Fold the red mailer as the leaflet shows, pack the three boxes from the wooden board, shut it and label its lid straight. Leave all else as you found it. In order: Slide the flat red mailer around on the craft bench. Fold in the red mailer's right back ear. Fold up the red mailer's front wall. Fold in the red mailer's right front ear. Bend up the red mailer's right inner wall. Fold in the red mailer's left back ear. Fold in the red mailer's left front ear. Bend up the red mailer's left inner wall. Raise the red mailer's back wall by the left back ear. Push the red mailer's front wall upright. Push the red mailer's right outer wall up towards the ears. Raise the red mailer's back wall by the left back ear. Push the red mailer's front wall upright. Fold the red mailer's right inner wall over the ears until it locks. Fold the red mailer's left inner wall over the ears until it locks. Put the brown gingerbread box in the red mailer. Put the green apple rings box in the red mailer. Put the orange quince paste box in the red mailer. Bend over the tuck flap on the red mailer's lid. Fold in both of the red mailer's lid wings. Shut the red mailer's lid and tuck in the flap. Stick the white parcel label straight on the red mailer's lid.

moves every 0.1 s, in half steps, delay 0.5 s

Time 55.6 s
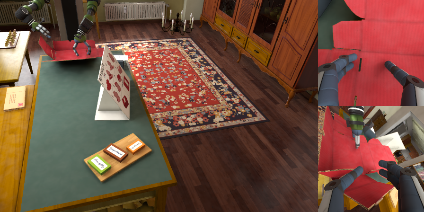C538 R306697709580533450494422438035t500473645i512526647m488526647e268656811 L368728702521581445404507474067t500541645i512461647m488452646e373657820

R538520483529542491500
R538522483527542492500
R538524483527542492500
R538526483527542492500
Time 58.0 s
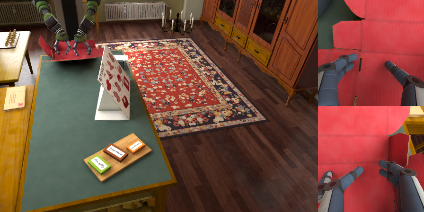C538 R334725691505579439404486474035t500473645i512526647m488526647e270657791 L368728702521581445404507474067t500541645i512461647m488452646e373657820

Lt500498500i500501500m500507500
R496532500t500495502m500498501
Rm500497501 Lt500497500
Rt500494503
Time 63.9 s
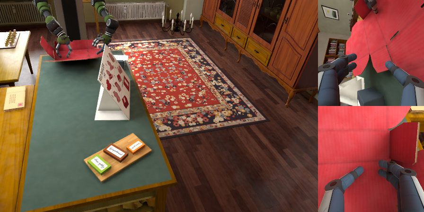C538 R335727690506578438404487475033t500474645i512525647m488523646e271657790 L396715700442538427521593531066t500542645i512460647m488459647e384655807

Rt500482503 L508506483486540475500
L508508481486540475500
Rm500512502 L506510480486540475500
L506512480486540473500
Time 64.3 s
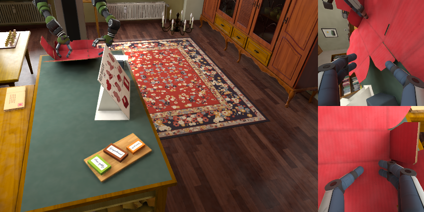C538 R335727690506578438404487475035t500474645i512525647m488528647e271657790 L398715698433541438540590516066t500542645i512460647m488459647e387653801

Rt500482502m500509502 L504512478484540472500
Rt500481502m500508502 L500514478484540472500
Rm500507502 L496514476484540472500
Rm500507502 L478514474486536477500
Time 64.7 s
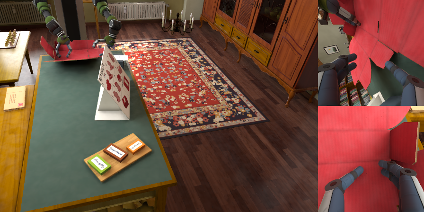C538 R335727690506578438404488475037t500474645i512525647m488531647e270657790 L399716696427546450554584499066t500542645i512460647m488459647e390651795

Rm500506502 L458514472490530481500
Rm500505502 L443500483493520487500
L438480500
Rm500504502 L440462525498504496500
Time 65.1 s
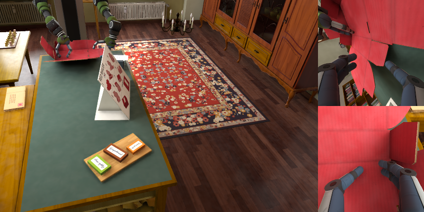C538 R335727690506578438404487475037t500473645i512525647m488530647e270657790 L400718693425553462563575479066t500542645i512460647m488459647e392648790

Rm500503501 L444448543t500499500
L440448547
Rm500502501 L432454540
Rm500501501 L417470527
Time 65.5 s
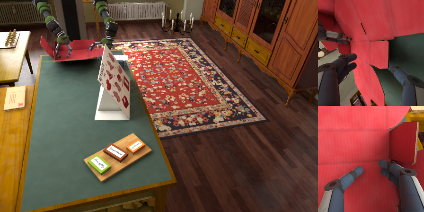C538 R335727690506578438404487475037t500473645i512525647m488530647e270657790 L393719690425558469566568467067t500543645i512460647m488459647e390648788

L406488514t500498500
Rt500482503m500500501 L403508501t500497500
Rm500499501 L409526490
L424540475
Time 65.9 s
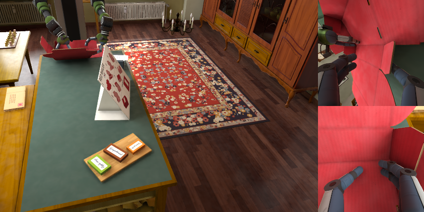C538 R335727690506578438404488475037t500473645i512525647m488530647e270657790 L383711697426559469567566467067t500543645i512460647m488459647e383653799

Rm500498501 L439552464
L461546466
Rm500498500 Lt500500501
Rm500498500
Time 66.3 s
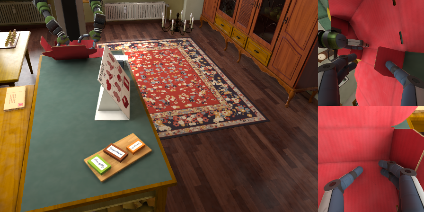C538 R335727690506578438404488475038t500473645i512525647m488529647e270657790 L371710699426559469567567467066t500542645i512460647m488459647e379655804

Rm500497500 L498506496
Rt500484502 Lt500501500
hold
Rm500496499
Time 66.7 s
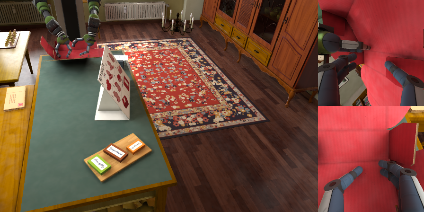C538 R334727690507578438404488475038t500472646i512525647m488528647e270657790 L361717695425559470566567466064t500541645i512460647m488459647e377654800

Rt500485502 L502502498t500502500
hold
Rm500495499 Lt500502499
Rt500486502
L502504496
Rt500488502
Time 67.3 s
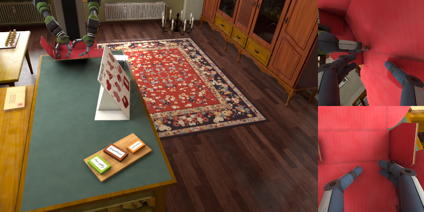C538 R334727690507578438404488474038t500471646i512525647m488528647e270657790 L360717694425559469566567466065t500541646i512460647m488459647e377653799

Rm500496500
Rt500489502
hold
Rt500490502 Lt500500501
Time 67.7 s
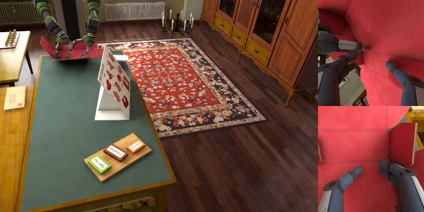C538 R335727690508578438404489474039t500470646i512525647m488526646e270657790 L361718694425559470566567466066t500543645i512460647m488459647e377653799

Rt500491502
L508496501
Rt500492502m500495500 L531480511
L560464522
Rt500493502 L592452526
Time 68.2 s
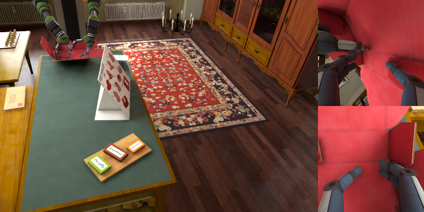C538 R335727690507578438404489475039t500470646i512525647m488526647e270657790 L361718694425559469566567466066t500542645i512460647m488459647e377653799

L612454532502500500500
Rt500494502 L615472543508496503500
L599492557514490505500
Rt500494502 L566504574521484510500
